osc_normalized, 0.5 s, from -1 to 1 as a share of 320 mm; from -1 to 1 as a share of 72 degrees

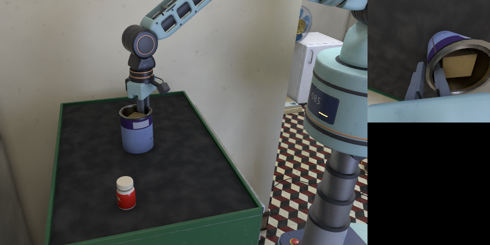R 744 -14 66, 0 0 -100, 61 79 0, 16. Camera 859 862 535, -23 -85 -48, -97 26 0

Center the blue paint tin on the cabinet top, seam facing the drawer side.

[-0.010, -0.001, 0.206, 0.000, 0.000, 0.000, -0.40]
